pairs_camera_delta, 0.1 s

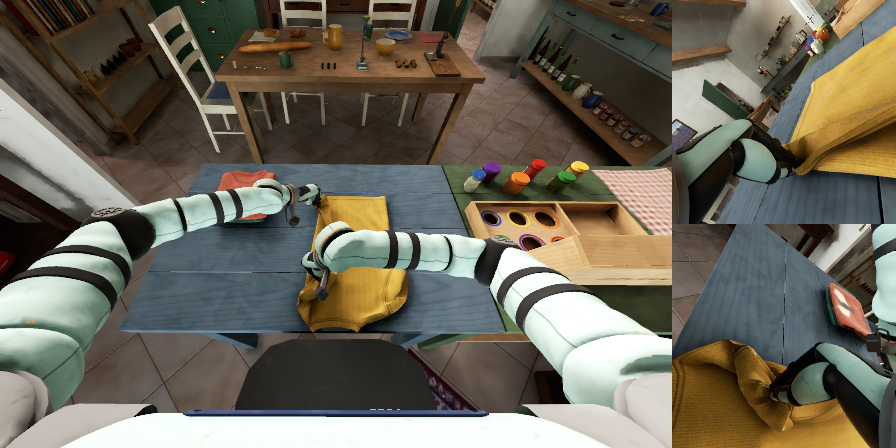R -41 137 575, 20 67 71, -79 -32 53, 0, tips 13 34 105, 18 40 105, 3 42 106. L -63 -68 739, 21 36 91, -68 72 -13, 0, tips 10 -38 104, 18 -38 104, 4 -38 103. Base. Head 0 50. Camera 1394, 1 -57 -83

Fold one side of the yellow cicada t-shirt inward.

R: position x=+0 y=+0 z=+0 thumb thumb_x=+6 thumb_y=+39 thumb_z=-25 index index_x=-4 index_y=-25 index_z=-15 middle middle_x=+2 middle_y=-15 middle_z=-9 | L: position x=+0 y=+0 z=+0 rotation rx=+0.0 ry=+0.2 rz=+0.0 thumb thumb_x=+8 thumb_y=-33 thumb_z=-22 index index_x=-5 index_y=+24 index_z=-16 middle middle_x=+0 middle_y=+10 middle_z=-5 | base forward=+0 left=+0 turn_left=+0.0 | head pan=-0.1 tilt=+0.0
